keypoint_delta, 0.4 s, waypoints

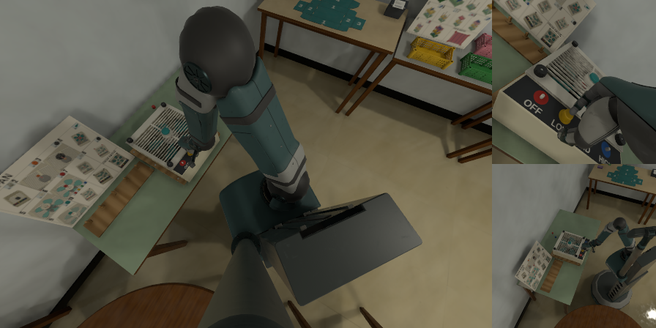R -252 691 327, -2 100 1, -85 -3 52, 17, tips 16 25 124, 15 69 126, 7 43 74. Base. Camera 1572, 0 93 36, 100 0 0

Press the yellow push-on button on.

R480505512502500499509502495t499501500i500498500m499500501 B500500500
